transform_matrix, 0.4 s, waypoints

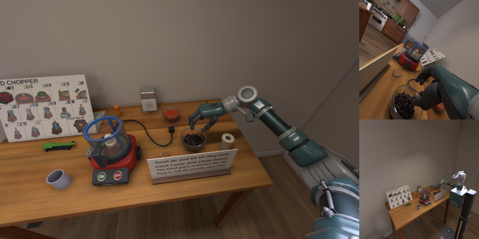R 538 -154 135, 1 42 -91, 11 90 42, 36, tips 15 21 124, 24 72 125, 6 72 125, -10 40 66, -21 39 60. Base. Camera 136 -17 558, 74 -11 -67, -15 -99 0
matrix: -0.994 0.110 0.010 0.538 0.104 0.902 0.419 -0.154 0.037 0.417 -0.908 0.135; gripper: 0.036; thumb: 0.015 0.021 0.124; index: 0.024 0.072 0.125; middle: 0.006 0.072 0.125; ring: -0.010 0.040 0.066; little: -0.021 0.039 0.060
base: 0.000 0.000 0.000

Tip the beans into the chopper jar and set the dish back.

matrix: -0.997 -0.061 -0.043 0.561 -0.075 0.828 0.556 -0.219 0.002 0.558 -0.830 0.108; thumb: 0.015 0.020 0.124; ring: -0.010 0.040 0.067; little: -0.021 0.038 0.059
